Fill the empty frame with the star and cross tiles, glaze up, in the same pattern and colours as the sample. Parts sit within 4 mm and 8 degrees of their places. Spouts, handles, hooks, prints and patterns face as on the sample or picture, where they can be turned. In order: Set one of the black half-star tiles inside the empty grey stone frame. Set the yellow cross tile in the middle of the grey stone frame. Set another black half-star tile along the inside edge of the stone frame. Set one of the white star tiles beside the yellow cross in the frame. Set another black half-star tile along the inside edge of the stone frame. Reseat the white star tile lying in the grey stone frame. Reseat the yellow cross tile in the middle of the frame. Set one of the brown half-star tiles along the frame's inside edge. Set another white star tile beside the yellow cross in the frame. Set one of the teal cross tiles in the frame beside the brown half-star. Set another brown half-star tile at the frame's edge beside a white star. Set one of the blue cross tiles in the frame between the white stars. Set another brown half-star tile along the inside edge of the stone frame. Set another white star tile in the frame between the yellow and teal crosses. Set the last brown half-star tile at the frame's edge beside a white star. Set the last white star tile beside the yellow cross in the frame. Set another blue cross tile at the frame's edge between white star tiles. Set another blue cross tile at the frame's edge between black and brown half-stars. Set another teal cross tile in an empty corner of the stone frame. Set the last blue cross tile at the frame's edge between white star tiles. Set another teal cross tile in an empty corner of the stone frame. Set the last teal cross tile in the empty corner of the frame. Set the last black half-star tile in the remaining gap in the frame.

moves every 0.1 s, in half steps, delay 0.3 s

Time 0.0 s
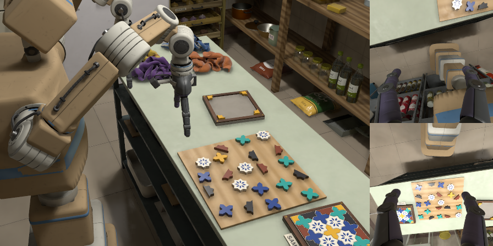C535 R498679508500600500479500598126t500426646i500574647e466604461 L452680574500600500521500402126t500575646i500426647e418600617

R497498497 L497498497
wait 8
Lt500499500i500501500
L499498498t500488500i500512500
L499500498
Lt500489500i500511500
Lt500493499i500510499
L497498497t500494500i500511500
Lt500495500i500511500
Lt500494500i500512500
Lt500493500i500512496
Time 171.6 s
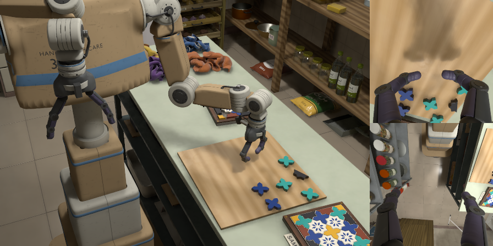C535 R438654461500600500591500541126t500426646i500574647e387583479 L561750545500600501569499572038t500528630i500473631e500697574

L507518434498504499500
L503518458
L499516475
L499512490
L499508498
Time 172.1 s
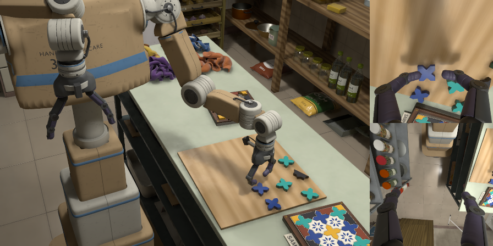C535 R438654461500600500591500541126t500426646i500574647e387583479 L564754520500600501573499569038t500528630i500473631e512690563

L498502501
L496500501
hold
hold
hold
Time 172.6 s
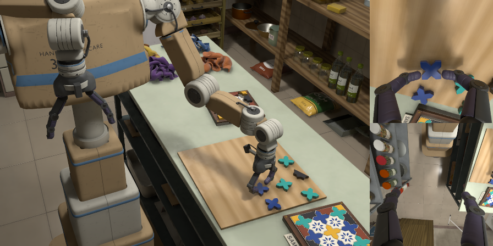C535 R438654461500600500591500541126t500426646i500574647e387583479 L564757516500600500573500568038t500528630i500473631e514688561

L496500501
L494504502500502500500t500494500i500506500
L496504501
hold
Lt500497500i500506500
Li500506500
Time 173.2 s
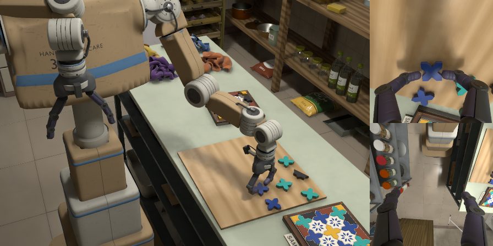C535 R438654461500600500591500541126t500426646i500574647e387583479 L564759516500600500573500568037t500527630i500473631e514688561

Lt500503499i500502499
Lt500500498i500505497
L497490503t500497497i500507495
L497482503t500494497i500508496
L497474505
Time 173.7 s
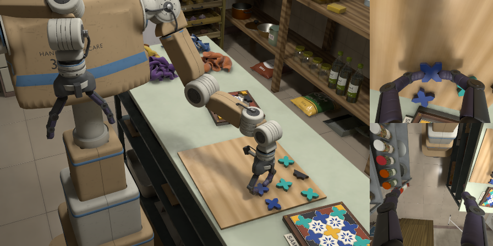C535 R438654461500600500591500541126t500426646i500574647e387583479 L564759516500600500574500568027t500523631i500480632e514688561

L497468511t500492497i500509496
L497464528500498500500
L499464550500496500500t500493497
L500470577500496500500
L500474598500494500500
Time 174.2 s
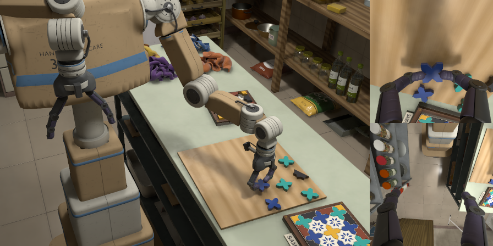C535 R438654461500600500591500541126t500426646i500574647e387583479 L564755517500600500574500568027t500524630i500480630e512689562

L501482608500494500500
L501488608501494502500
L501494608502494501500
L501496610502492499500
L501498610502492499500
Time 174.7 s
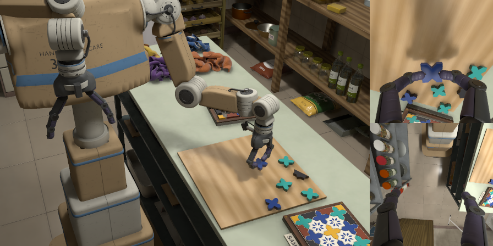C535 R438654461500600500591500541126t500426646i500574647e387583479 L564748538501600499570500571027t500523630i500480631e504695570

L501498608502494499500
L503496607502494499500
L503496607502494499500
L503496609502494499500
L501496608500492500500
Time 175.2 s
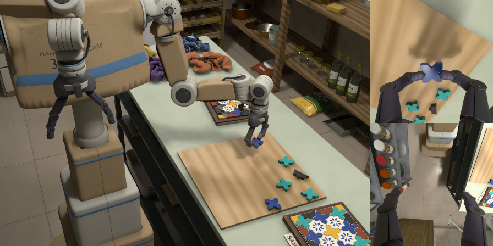C535 R438654461500600500591500541126t500426646i500574647e387583479 L565748568500600499566500575027t500523630i500480631e499698577

L501498608500492500500
L501496608502494499500
L501496608502494499500
L503496607502494499500
L503496607502494499500
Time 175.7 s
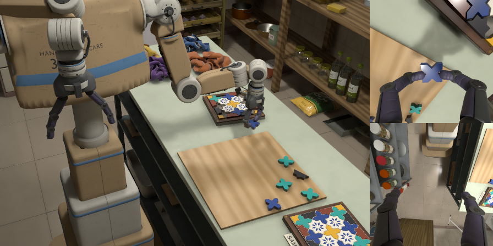C535 R438654461500600500591500541126t500426646i500574647e387583479 L566748597500600499560501580027t500523630i500480631e501698583

L501496608502492499500
L500496606502492499500
L500498606502494499500
L501506587502496499500
L500516568502496499500
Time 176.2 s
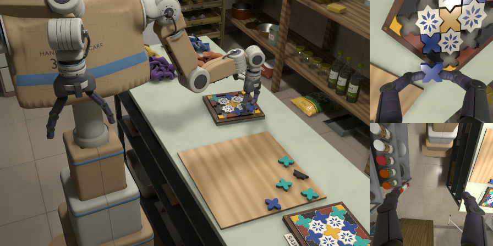C535 R438654461500600500591500541126t500426646i500574647e387583479 L567748626500600499556501583027t500523630i500480631e508694595

L499520548502496499500
L497516528
L497512513
L497508503
L496504501
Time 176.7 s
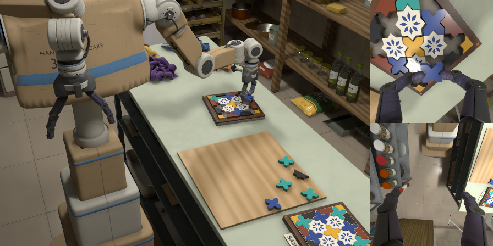C535 R438654461500600500591500541126t500426646i500574647e387583479 L568751648500600499552501586027t500523630i500480631e513688610

L496502501
hold
hold
hold
L498500499
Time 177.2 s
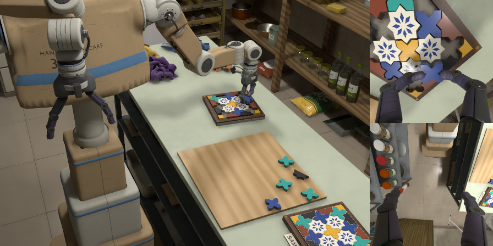C535 R438654461500600500591500541126t500426646i500574647e387583479 L568754650500600500552500586027t500523630i500480631e513688612

L497504497
L496506499
L496506501
L496504501
L498502501
hold
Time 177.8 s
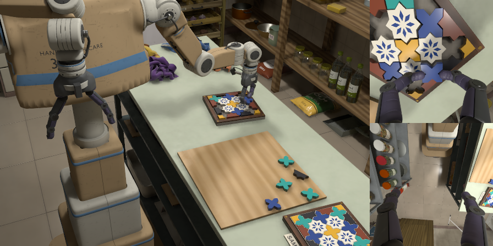C535 R438654461500600500591500541126t500426646i500574647e387583479 L568755649500600500552500586027t500523630i500480631e513688612

hold
hold
L496498501t500497499i500505498
L496500501t500501500i500501500
Lt500502500i500498500
L498494499t500505500i500495500
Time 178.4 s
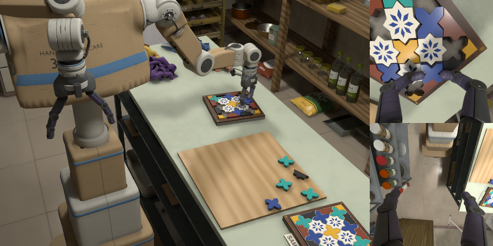C535 R438654461500600500591500541126t500426646i500574647e387583479 L568757649500600500552500586027t500523630i500480631e513688612

L498492499t500503500i500494500
L498490501t500501500
L499482502i500498500
L498472501t500499500
L496470501
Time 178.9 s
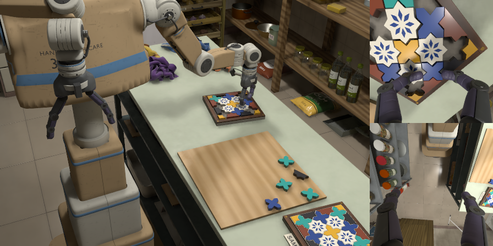C535 R438654461500600500591500541126t500426646i500574647e387583479 L567756649500600500552500586035t500527630i500476631e512688612

L496472501
L498480501
hold
hold
hold
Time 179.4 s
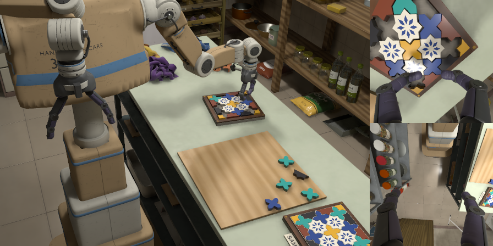C535 R438654461500600500591500541126t500426646i500574647e387583479 L567750649500600500552500586035t500526630i500475631e513688611

B503500500
B511499498
B521497497
B531496496
B537496495
B539496494
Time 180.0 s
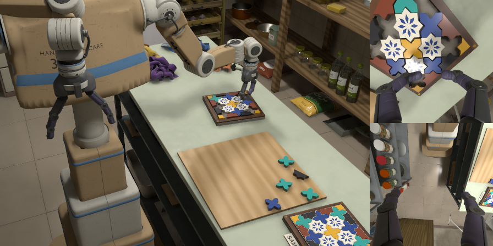C535 R438654460500600500591500541126t500426646i500574647e387583477 L568750648500600500552500586035t500526630i500475631e514688609

B537496494
B531496495
B521497497
B511499499
hold
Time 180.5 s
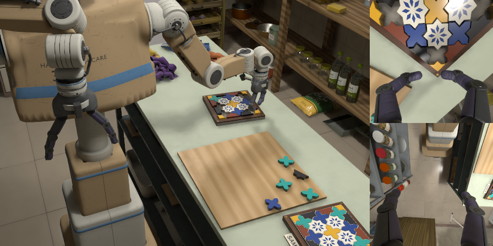C535 R443654440500600500592500539126t500426646i500574647e392583460 L576750626500600500553500585035t500526630i500475631e520688589

hold
hold
hold
R497500497 L503496481500502500500t500501500i500498500
L506496463500506500500
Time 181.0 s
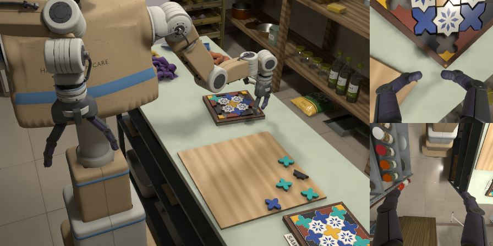C535 R444654436500600500592500539126t500426646i500574647e392583454 L578750620500600500554500584035t500526630i500475631e522688583

L510496439500510500500
L515496419500514500500t500501500
L518498408500516500500
L518498402500516500500
L520496401498516499500
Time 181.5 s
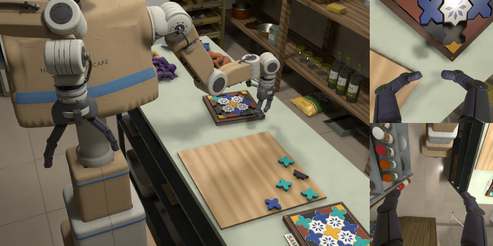C535 R444654435500600500592500539126t500426646i500574647e393583455 L580750612500600500557500582037t500527630i500473631e522690578

L520496399498516499500
L520496399498516501500
L520498401498516501500
L520502399498516501500
L519506403500516500500
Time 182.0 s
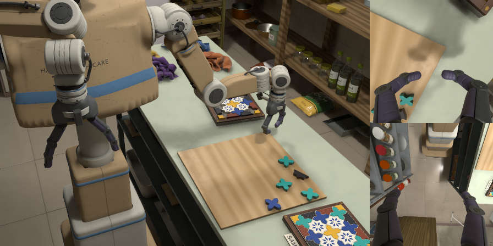C535 R444654435500600500592500539126t500426646i500574647e393583455 L586750585500600501569499572038t500528630i500473631e521693567

L517512419499514498500
L512518439498510499500
L507520457498506499500
L504516476498504499500
L499512490
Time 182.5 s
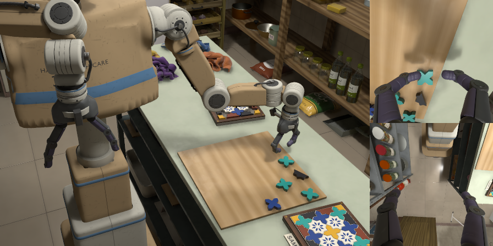C535 R444654435500600500592500539126t500426646i500574647e393583455 L591752559500600501579499562038t500528630i500473631e525692560

L498508499
L496504501500500500500
hold
L499498502
hold
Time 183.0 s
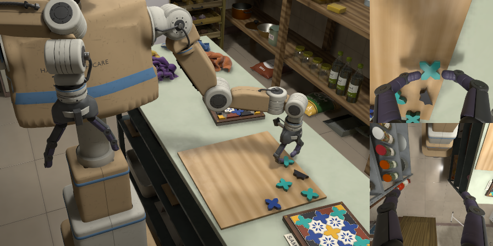C535 R444654435500600500592500539126t500426646i500574647e393583455 L593757552500600500581500559038t500528630i500473631e526691559

hold
hold
L496496499
L495496497
L495500497
L496504499t500494500i500505500
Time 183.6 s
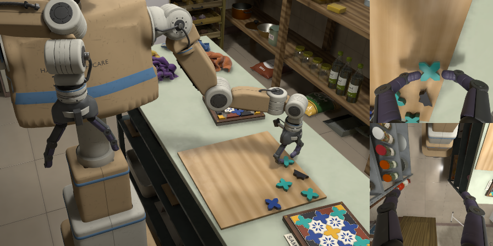C535 R444654435500600500592500539126t500426646i500574647e393583455 L593758553500600500581500559038t500528630i500473631e527691559

L496504501
Li500505500
Lt500498500i500505500
Lt500499500i500505500
Lt500501500i500501500
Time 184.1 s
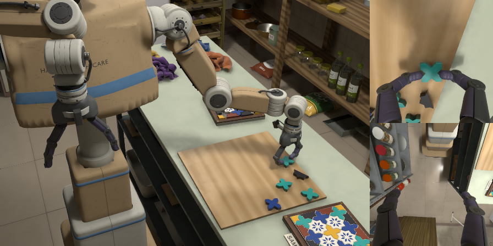C535 R444654435500600500592500539126t500426646i500574647e393583455 L593759552500600500581500559030t500523630i500477631e527691559

Lt500501499i500504498
L498492501t500498498i500507496
L498484501t500495497i500509495
L495474504i500508496
L490466509500498500500t500493497i500509496
L483464521500496500500
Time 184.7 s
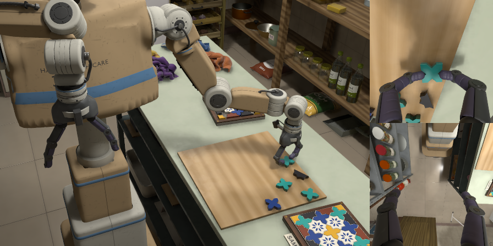C535 R444654435500600500592500539126t500426646i500574647e393583455 L593759552500600500581500559027t500523630i500480631e527691559

L473464539500494500500
L456468560500492500500
L447474577500488500500
L442482583500488500500
L442488583501488502500
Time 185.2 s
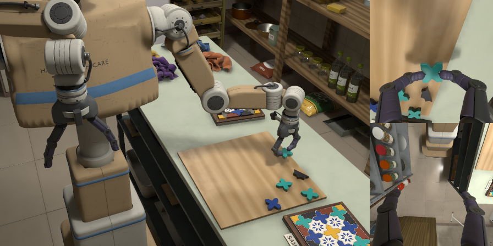C535 R444654435500600500592500539126t500426646i500574647e393583455 L590751556500600500579500561027t500523630i500480630e523693557

L443494580501488502500
L442498584501486502500e468510513
L441498585502486501500
L441496585502488499500
L442496583500488500500
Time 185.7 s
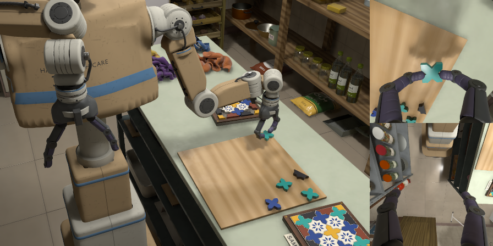C535 R444654435500600500592500539126t500426646i500574647e393583455 L575747578500600499572500569027t500523630i500480630e513697557

L442498583501488502500
L444498582502488501500
L442496584502488499500
L444496582502488499500
L445498580502488501500
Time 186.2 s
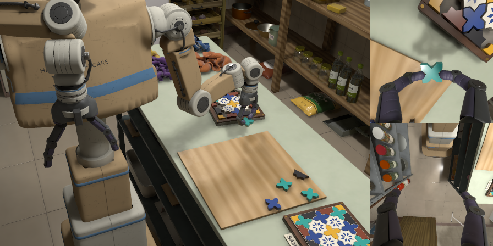C535 R444654435500600500592500539126t500426646i500574647e393583455 L559747600500600499563501578027t500523630i500480630e507698560

L451508570501488502500
L461516554500492500500
L475520536502494499500
L483518521
L490512509
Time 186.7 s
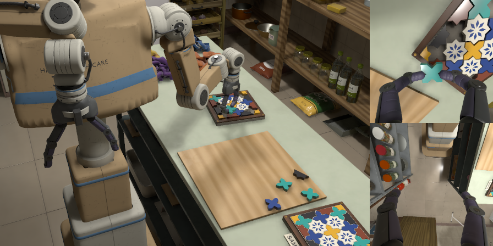C535 R444654435500600500592500539126t500426646i500574647e393583455 L545748622500600499554500584027t500523630i500480630e506698569

L497508503
L498506501
hold
hold
hold
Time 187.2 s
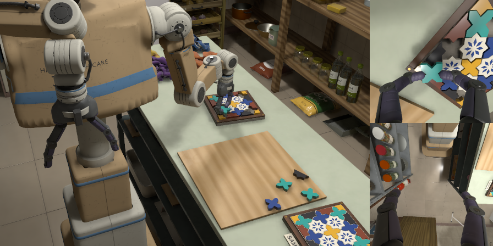C535 R444654435500600500592500539126t500426646i500574647e393583455 L541753627500600500551500586027t500523630i500480630e504698572

L500500500
L502504501500502500500
L501504502
L498502501
L496502501
L496502501
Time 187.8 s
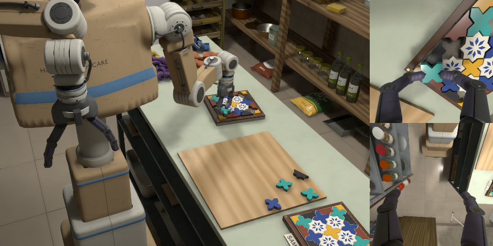C535 R444654435500600500592500539126t500426646i500574647e393583455 L542755627500600500552500585027t500523630i500480630e504698573

L498502501
L498504501
hold
L496502501
L496500501
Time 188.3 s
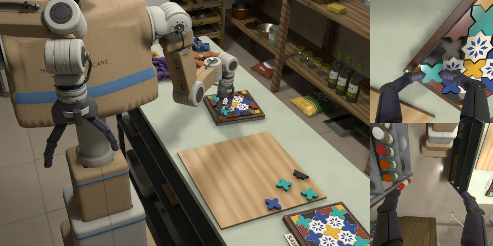C535 R444654435500600500592500539126t500426646i500574647e393583455 L542756627500600500552500585027t500523630i500480630e503698573

hold
hold
hold
L498498501t500497499i500505499
L498500501t500501500i500501500
Lt500502500i500498500
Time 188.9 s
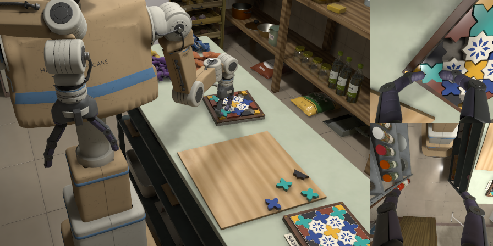C535 R444654435500600500592500539126t500426646i500574647e393583455 L541757627500600500552500585027t500523630i500480630e503698573

L496496501t500504500i500496500
L496494501t500503500
L498490501t500501500i500496500
L500480500
L503472495500498500500
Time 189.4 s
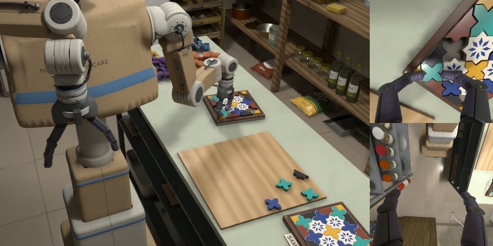C535 R444654435500600500592500539126t500426646i500574647e393583455 L541757627500600500552500585031t500526630i500478631e503698573

L507470479500496500500
L516472460500494500500t500501500i500498500
L527482432498490501500
L536492411498486501500
L540496404499484498500
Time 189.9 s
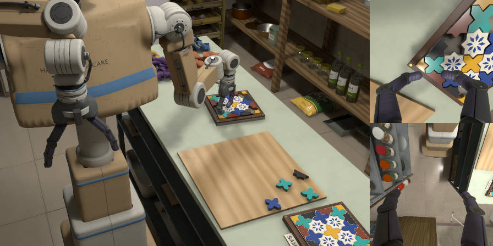C535 R444654435500600500592500539126t500426646i500574647e393583455 L543751624500600501550499586035t500526630i500475631e504698571

L539498400499484498500
L537498401498484501500
L536498399498484501500
L534498399498484499500
L531498402498486499500
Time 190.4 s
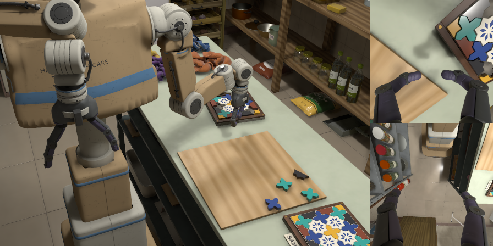C535 R444654435500600500592500539126t500426646i500574647e393583455 L553750599500600501538499592037t500527630i500473631e501699559

L530498398498484499500
L527496397498484499500
L523496396498484499500
L520498399498484499500
L519498397498484501500
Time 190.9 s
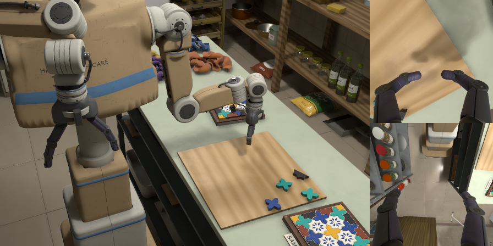C535 R444654435500600500592500539126t500426646i500574647e393583455 L563750571500600501524499597037t500527630i500473631e498700555

L516496400498486501500
L513496397498484499500
L511496397498484499500
L509496396498484501500
L509498396500484500500
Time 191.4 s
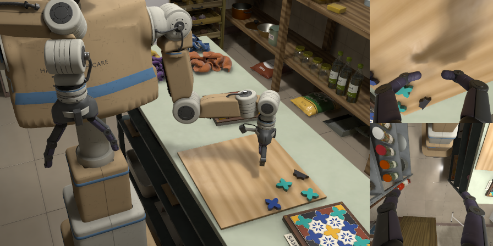C535 R444654435500600500592500539126t500426646i500574647e393583455 L568750542500600501510499600037t500527630i500473631e501699553

L508500394498484499500
L505504397498486499500
L503512412498488499500
L502516433498490499500
L500518454498492501500
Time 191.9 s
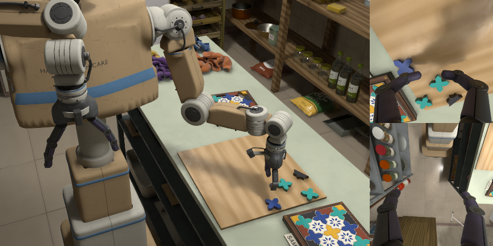C535 R444654435500600500592500539126t500426646i500574647e393583455 L571751513500600501494499600037t500527630i500473631e510697547

L499516473
L497512490
L498508499
L496506501
hold
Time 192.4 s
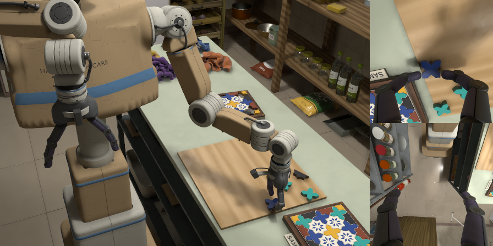C535 R444654435500600500592500539126t500426646i500574647e393583455 L572756499500600501488499599037t500527630i500473631e517693539

hold
hold
L499502502499498498500
L497508503t500494500i500505500
L497506503
Li500505500
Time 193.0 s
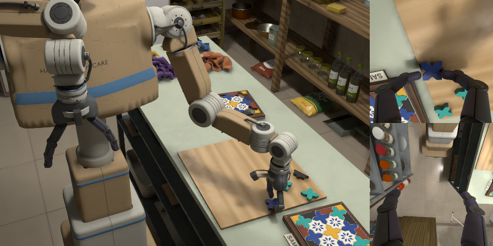C535 R444654435500600500592500539126t500426646i500574647e393583455 L572758499500600500488500599037t500527630i500473631e517693539

Lt500502500i500505500
L498496501i500505500
Lt500501499i500503498
Lt500496498i500506497
L496490501t500492497i500509495
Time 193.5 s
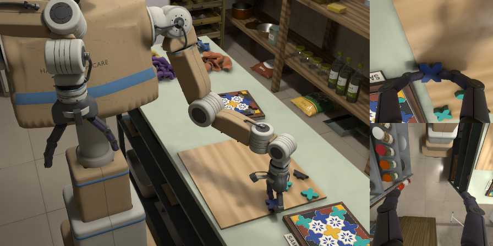C535 R444654435500600500592500539126t500426646i500574647e393583455 L572759499500600500487500599027t500523630i500479631e517693539

L497482503i500509496
L497474505
L496468509500498500500
L497464526500494500500
L495464549500492500500
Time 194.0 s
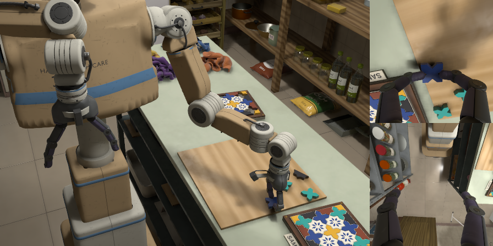C535 R444654435500600500592500539126t500426646i500574647e393583455 L572757499501600500487500599027t500523630i500480630e517693539

L494470574500488500500
L491474594501484502500
L491482602501482502500
L491490602502482499500
L488494601502482499500
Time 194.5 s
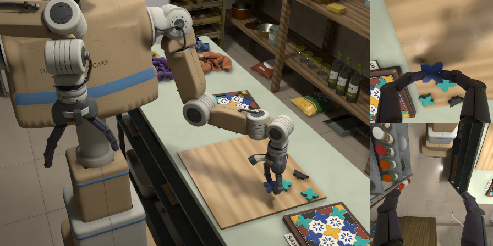C535 R444654435500600500592500539126t500426646i500574647e393583455 L571749512501600500479501598027t500523630i500480631e512696544

L486496599501484502500
L487496603502482499500
L486498599502482499500
L484498600502482499500
L482498600502482499500
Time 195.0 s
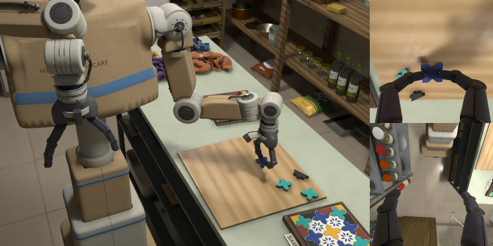C535 R444654435500600500592500539126t500426646i500574647e393583455 L568747540500600499463501593027t500523630i500480631e503699553

L480498601502482501500
L478496600501482502500
L475496598500484500500
L475498596502484499500
L473498597502482499500
